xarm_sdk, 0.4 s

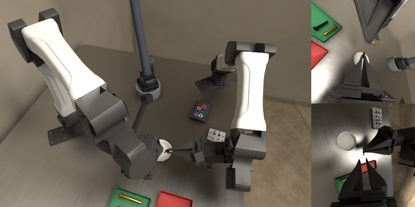R 319 -106 135, 10 48 -87, 56 70 45, 16. L 323 -66 96, -58 -66 -48, -81 41 43, 5. Camera 588 -235 663, -59 27 -76, 42 91 0
right.set_servo_cartesian([318.8, -106.0, 134.7, 152.9, -11.5, 146.9])
right.set_gripper_position(177)
left.set_servo_cartesian([323.2, -65.7, 96.3, 138.0, -50.2, -82.1])
left.set_gripper_position(55)

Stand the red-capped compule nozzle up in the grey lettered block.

right.set_servo_cartesian([318.4, -95.9, 123.0, 151.7, -11.2, 146.6])
left.set_servo_cartesian([323.2, -65.8, 96.4, 138.0, -50.0, -82.1])
left.set_gripper_position(21)
